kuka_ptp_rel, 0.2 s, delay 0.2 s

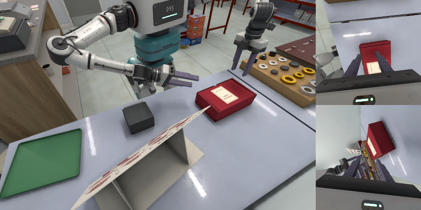R joints 81 74 -115 131 113 12 -111, 433 -98 150, 57 78 -27, -49 6 -87, 60. L joints 112 26 -115 83 110 -76 -50, 530 138 157, 4 -1 -100, 98 -19 4, 58. Torso joints 327. Base. Camera 792 -577 603, -55 41 -73, 62 78 -3

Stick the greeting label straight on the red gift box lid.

R: PTP_REL {A1 -0.08, A2 0.03, A3 0.08, A4 -0.03, A5 -0.17, A6 -0.03, A7 0.16}
L: GRIP(60.2)
